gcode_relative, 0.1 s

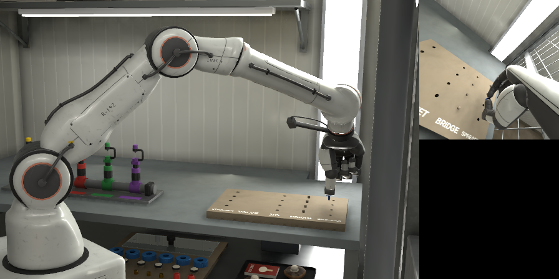R 747 -227 62, 0 1 -100, 87 49 0, 0, tips 24 51 155, 26 80 157, 9 63 91, -14 60 81, -31 59 74. Base. Camera -445 -993 472, 69 70 -19, 71 -70 1

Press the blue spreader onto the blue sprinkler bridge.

G91 G1 X-9.7 Y18.1 Z12.9
